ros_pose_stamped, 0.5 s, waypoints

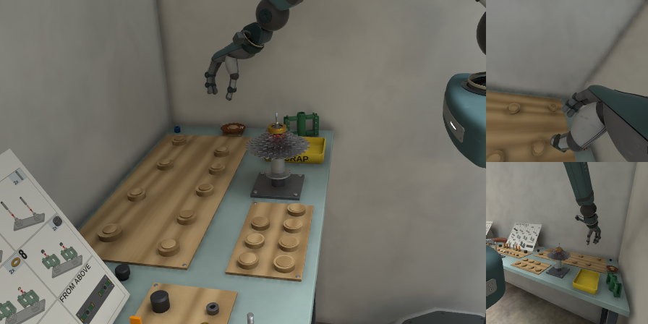R 658 -158 170, 19 18 -97, 82 -57 5, 46, tips 15 16 125, 24 77 125, 7 77 125. Base. Camera 329 951 533, 22 -87 -44, -97 -22 -5
pose: {position: {x: 0.6577, y: -0.1575, z: 0.1703}, orientation: {x: -0.876, y: -0.464, z: -0.124, w: 0.035}}
gripper: {position: 0.0464}
thumb: {thumb_x: 0.0149, thumb_y: 0.0160, thumb_z: 0.1246}
index: {index_x: 0.0240, index_y: 0.0774, index_z: 0.1255}
middle: {middle_x: 0.0069, middle_y: 0.0774, middle_z: 0.1252}
base: {forward: 0.0000, left: 0.0000, turn_left: 0.000}

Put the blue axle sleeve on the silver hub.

pose: {position: {x: 0.7846, y: -0.2805, z: 0.0629}, orientation: {x: -0.898, y: -0.412, z: -0.156, w: 0.009}}
gripper: {position: 0.0462}
thumb: {thumb_x: 0.0149, thumb_y: 0.0161, thumb_z: 0.1246}
index: {index_x: 0.0241, index_y: 0.0773, index_z: 0.1255}
middle: {middle_x: 0.0069, middle_y: 0.0772, middle_z: 0.1252}
base: {forward: -0.0001, left: 0.0000, turn_left: 0.000}
